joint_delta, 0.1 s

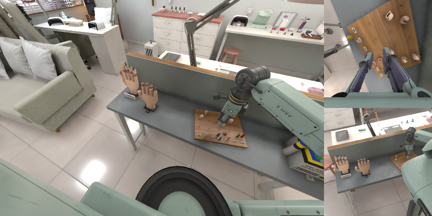R joints 77 98 -81 118 -78 94 -32, 630 -127 101, 0 1 -100, 96 -28 0, 25. Torso joints 618. Base. Camera 229 28 565, 62 23 -75, 35 -93 0

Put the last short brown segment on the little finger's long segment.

R540482476491469492447500 B500500500
